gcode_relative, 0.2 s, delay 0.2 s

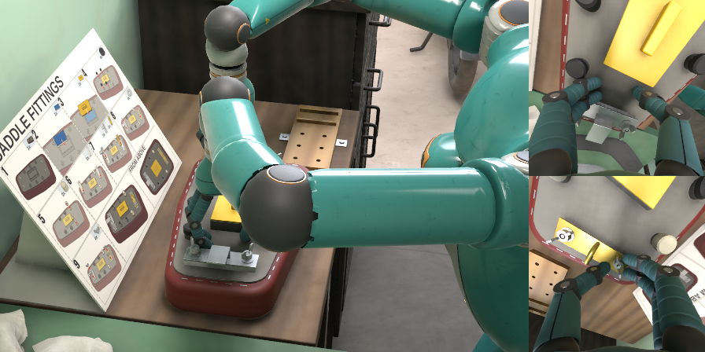R 516 -106 96, -1 0 -100, 81 59 -1, 17, tips 0 -18 146, 12 16 147, -12 16 147. L 478 101 81, 1 0 -100, -91 -41 0, 42, tips 0 30 146, 12 -29 147, -12 -29 147. Base. Camera 239 1149 912, 14 -82 -56, -98 -18 1

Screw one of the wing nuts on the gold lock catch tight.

T1 G91 G1 X0.0 Y0.0 Z0.0 A0.0 B0.0 C0.0 S6.3
T1 M100 (thumb) 0.0 1.0 0.0
T1 M100 (index) 0.0 -1.0 0.0
T1 M100 (middle) 0.0 -1.0 0.0
T2 G91 G1 X0.0 Y0.0 Z0.0 A0.0 B0.0 C0.0 S47.6
